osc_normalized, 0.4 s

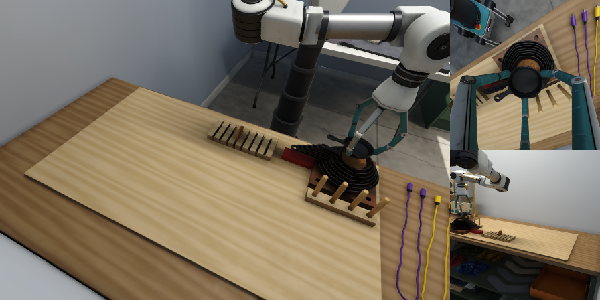R 559 -113 154, 0 -1 -100, 100 -9 0, 76, tips 0 -43 199, 38 23 199, -39 23 199. Base. Camera 916 -596 596, -66 18 -73, 20 98 6

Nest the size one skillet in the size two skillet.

[0.013, 0.021, -0.029, 0.001, -0.005, -0.007, 0.31, 0.000, 0.000, 0.000, 0.000, 0.000, 0.000, 0.000, 0.000, 0.000, 0.000, 0.000, 0.000]
